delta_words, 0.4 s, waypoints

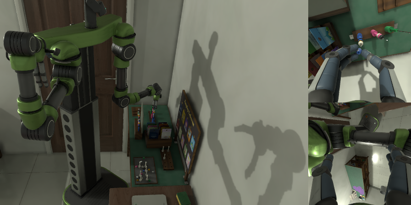R -393 497 908, 1 90 43, 8 43 -90, 126, tips 0 -75 146, 12 74 147, -12 74 147. L 128 1253 1773, 0 100 0, 21 0 98, 6, tips 0 12 145, 12 -12 147, -12 -10 147. Base. Camera 2165, 5 56 82, 100 -9 0

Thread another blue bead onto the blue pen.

R left 1 near 1 L left 2 down 9 away 7 tipaway 0 close 2t500499500i500503500m500500500 B500500500
